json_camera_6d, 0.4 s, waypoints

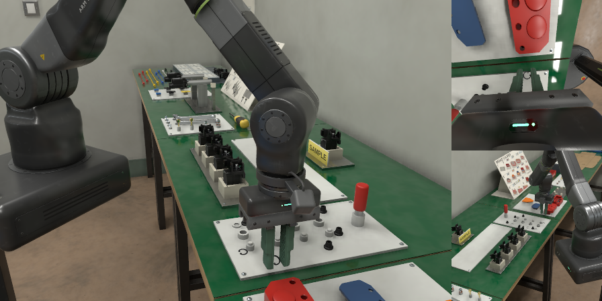R 79 167 603, 1 93 35, -96 10 -25, 16. Base. Camera 406, 0 -94 -35
{"arm": {"position": [0.079, 0.167, 0.603], "rotation": [0.272, 0.340, -0.900, -0.962, 0.102, -0.252], "gripper": 0.016}, "base": [0.000, 0.000, 0.000]}

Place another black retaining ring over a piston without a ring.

{"arm": {"position": [0.055, 0.090, 0.705], "rotation": [0.672, 0.264, -0.692, -0.741, 0.228, -0.632], "gripper": 0.012}, "base": [0.000, 0.000, 0.000]}
